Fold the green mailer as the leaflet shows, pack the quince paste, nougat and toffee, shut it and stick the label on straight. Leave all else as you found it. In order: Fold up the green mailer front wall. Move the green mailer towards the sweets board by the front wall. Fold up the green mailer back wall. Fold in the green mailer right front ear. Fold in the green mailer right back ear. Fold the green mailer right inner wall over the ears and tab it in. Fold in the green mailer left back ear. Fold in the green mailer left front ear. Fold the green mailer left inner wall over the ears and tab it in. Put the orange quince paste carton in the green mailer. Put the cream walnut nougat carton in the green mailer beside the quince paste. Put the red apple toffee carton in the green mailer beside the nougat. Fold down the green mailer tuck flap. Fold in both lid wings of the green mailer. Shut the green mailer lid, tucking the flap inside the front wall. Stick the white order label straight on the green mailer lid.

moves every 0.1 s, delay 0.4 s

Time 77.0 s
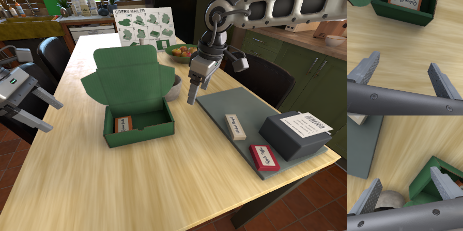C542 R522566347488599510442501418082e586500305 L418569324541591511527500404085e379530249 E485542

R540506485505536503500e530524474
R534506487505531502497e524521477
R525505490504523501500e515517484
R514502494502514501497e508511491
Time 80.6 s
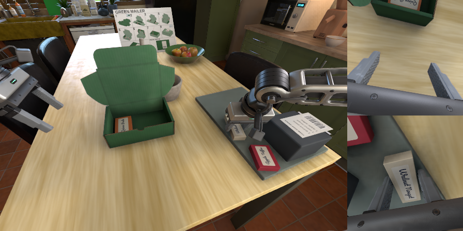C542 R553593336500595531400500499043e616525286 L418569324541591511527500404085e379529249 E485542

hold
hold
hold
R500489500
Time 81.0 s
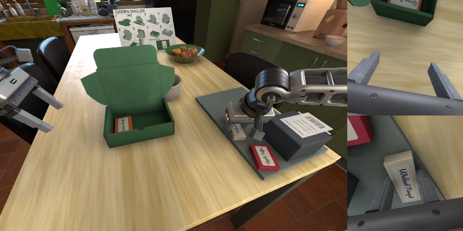C542 R553593336500595531400500499038e616525286 L418569324541591511527500404085e379529249 E485542

R499477500
R496463502500499500500
R489456503500498500500
R474463508500496500500
R458475513500493500500
R447485517500491500500e461475537
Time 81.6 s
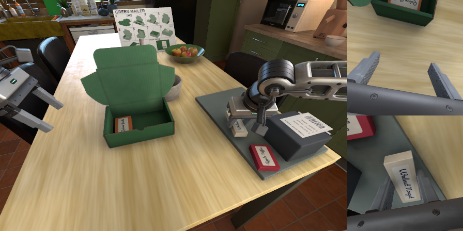C542 R553587336500595531400500498038e616524286 L418569324541591511527500404085e379529249 E485542

R441491517500490500500e455477537
R439494513500491500500e452482534
R438497507500493500500e451488530
R438500500500495501500e448491526
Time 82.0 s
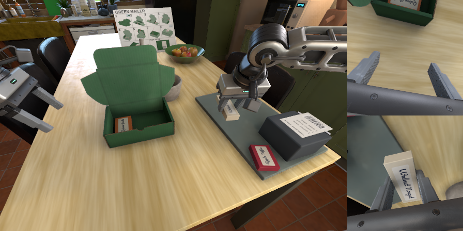C542 R540573340497595531400500491038e610517293 L418569324541591511527500404085e379529249 E485542

R438503494500496501500e447492521
R438504490501497500500
R438505490501497500500
R440506492
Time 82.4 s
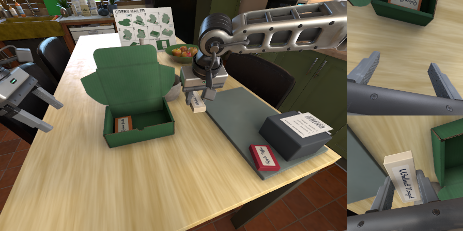C542 R514571345494595530402501479038e589509307 L418569324541591511527500404085e379529249 E485542

R446508494500498501500
R459509498
R474510501
R489507502
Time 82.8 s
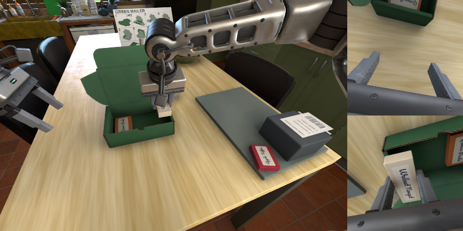C542 R488573341493595530403501475038e565507315 L418569324541591511527500404085e379529249 E485542

hold
R500499501
hold
R500501501
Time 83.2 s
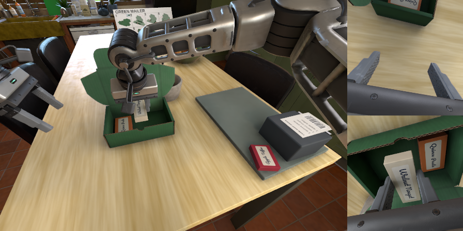C542 R472577340492595529404500473038e548510317 L418569324541591511527500404085e379529249 E485542

R501508503500499500500
R501518506
R500530508
R499538508
R499535505
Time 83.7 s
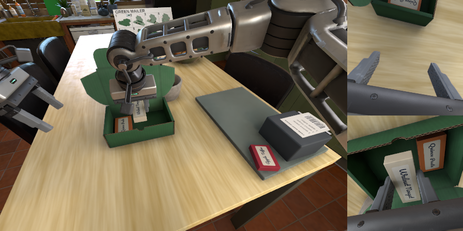C542 R472577341492595530404500473038e547511317 L418569324541591511527500404085e379529249 E485542

R499526502
R500516500
R500508500
R500503500
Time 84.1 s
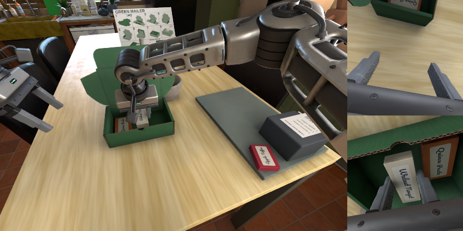C542 R472588344492595529404500473038e546517318 L418569324541591511527500404085e379529249 E485542

hold
hold
R500501500500500500508
hold
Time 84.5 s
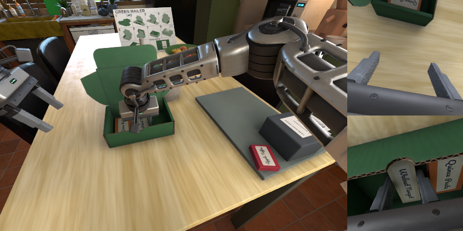C542 R472596344492595530404500473038e545522319 L418569324541591511527500404085e379529249 E485542

hold
hold
R500494500e500493499
R501485500
R501472500
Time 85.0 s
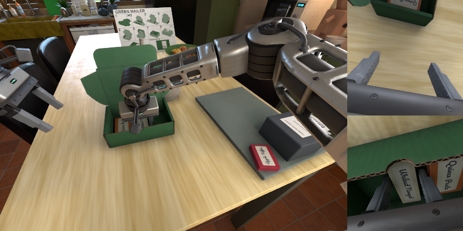C542 R472597344492595530404500472046e544522319 L418569324541591511527500404085e379529249 E485542

R502458500
R508453501500504500500
R521459503500510500500
R536470505499517500514
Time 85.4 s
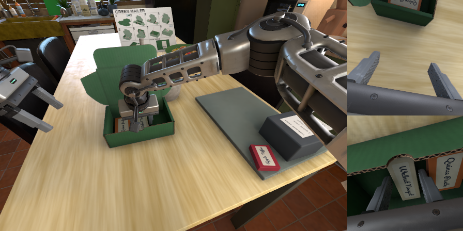C542 R472594344492595530404500472046e545519319 L418569324541591511527500404085e379529249 E485542

R549480507499524500500
R557487507499527500516
R560489507499528500500e540489491
R560489507498528500512
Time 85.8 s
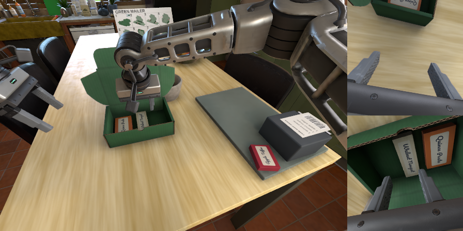C542 R476576345493595530402500479046e550510317 L419569324541591511527500404085e379529249 E485542

R559489506498528500500
R558491501499529500512
R555494491499529500500
R551497480499529500500
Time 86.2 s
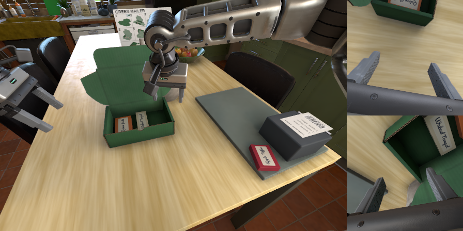C542 R499569348504595530401499516071e566505314 L418569324541591511527500404085e379529249 E485542

R548501469499529500500
R546503461499529500500e536502478
R545505458499529500500e537505475
R544505457499529500500e538510472
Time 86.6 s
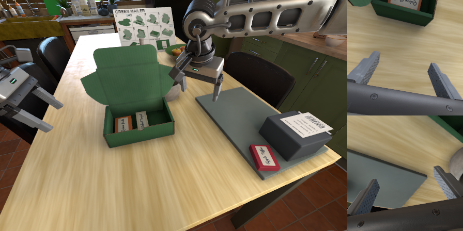C542 R523565348514596524417499555095e583504309 L418569324541591511527500404085e379529249 E485542

R543505457499529501500
R542504458499529501500
R541504459499529501500
R536504465499524500500
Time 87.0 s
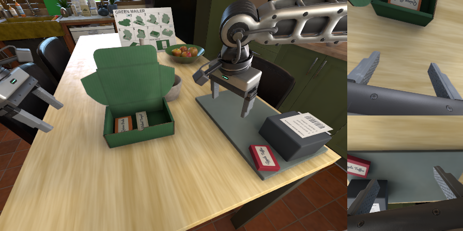C542 R543567333522596515447499585095e599506299 L418569324541591511527500404085e379529249 E485542

R526504474499518500500
R515502485499511499500
R506501494
R502500499
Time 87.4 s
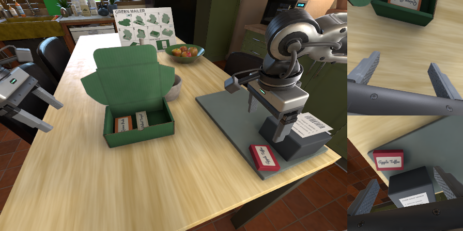C542 R561568315524597504487499599095e615516285 L418569324541591511527500404085e379529249 E485542

hold
hold
hold
R497510501
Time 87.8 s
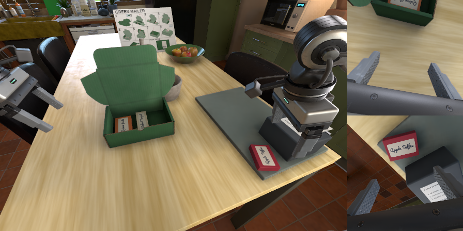C542 R569569307524597499505500600095e621522277 L418569324541591511527500404085e379529249 E485542

R495522501500500500497
R493536501
R491543501500500501497
R493540500
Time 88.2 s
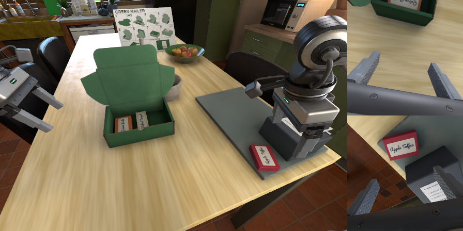C542 R569570307525597499505500600095e621523277 L418569324541591511527500404085e379529249 E485542

R496531500
R499521500
R500513500e500505501
Re500505500
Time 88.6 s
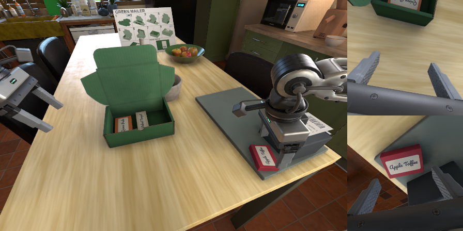C542 R566585308525597498505500600090e619524280 L418569324541591511527500404085e379529249 E485542

R500501501
hold
R500500500500500500497
R500500500500500500496
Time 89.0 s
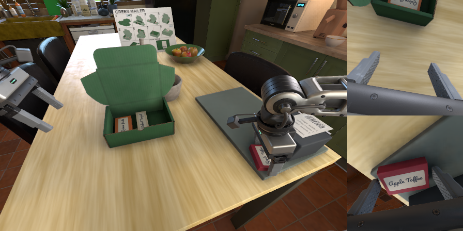C542 R566593308524597499505500600090e618525283 L418569324541591511527500404085e379529249 E485542

hold
R500500500500500500497
hold
R500500500500500500497
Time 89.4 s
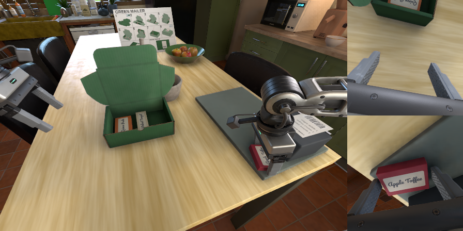C542 R566593308524597499505500600086e618526283 L418569324541591511527500404085e379529249 E485542

hold
R500500500500500500497
hold
R500500500500500500497
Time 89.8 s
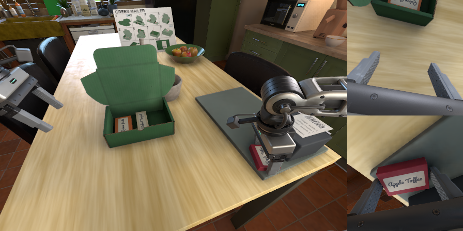C542 R566593308524597499505500600080e618526283 L418569324541591511527500404085e379529249 E485542

hold
R500500500500500500497
hold
hold
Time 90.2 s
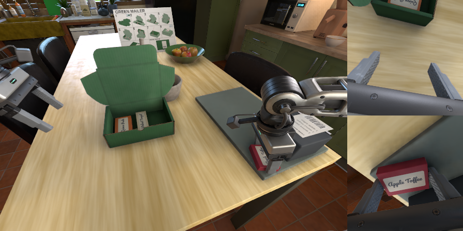C542 R566593308524597499505500600074e618526283 L418569324541591511527500404085e379529249 E485542

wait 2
R500489500
R499477501
R496464503
R492457507500499500500
R481464518500496500500
R468477529500494500500
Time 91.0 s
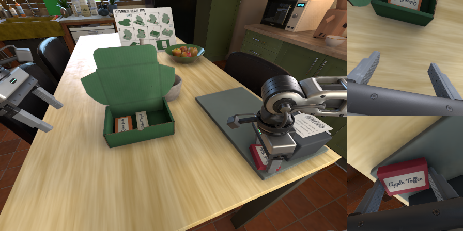C542 R566592308524597499505500600073e618526282 L418569324541591511527500404085e379529249 E485542

R459488538500494499500
R455494542500493499500e454478542
R453496543500493500500e452481537
R454496543500493501500e451487532
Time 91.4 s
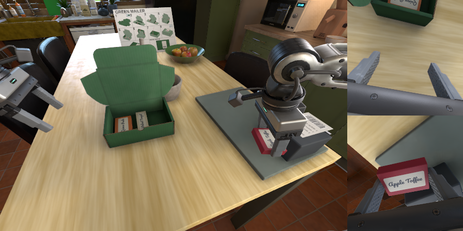C542 R562576312524597500503500600073e615520286 L418569324541591511527500404085e379529249 E485542

R454496543500492501500e450493528
R453497541501492500500e449496524
R450498534501493500500
R447500524501494500500
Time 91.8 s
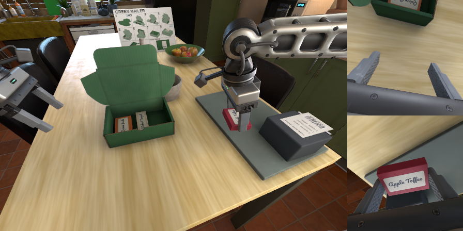C542 R543572328525597501493501600073e597511303 L418569324541591511527500404085e379529249 E485542

R444503510501494501500
R441505500501495501500
R441508496501496500500
R445511497501496500500
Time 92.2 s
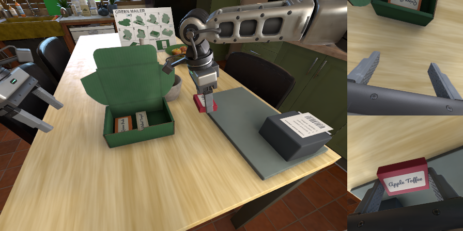C542 R523571345524597504482501598073e575509314 L418569324541591511527500404085e379529248 E485542

R459512500
R475511503500498501500
R489507503
hold
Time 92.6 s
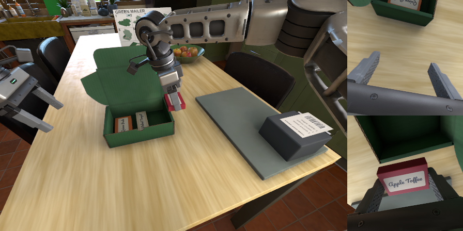C542 R498573347524597506475500597073e552511317 L418569324541591511527500404085e379529249 E485542

hold
hold
hold
R499508502
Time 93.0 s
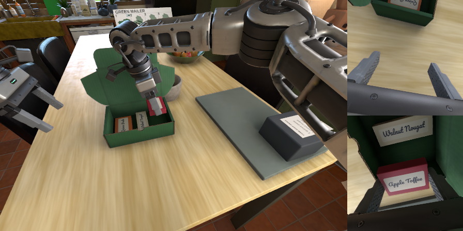C542 R486577347523597506472500596073e539515317 L418569324541591511527500404085e379529249 E485542

R498519504
R498531506
R498538506
R499535503
R499526501
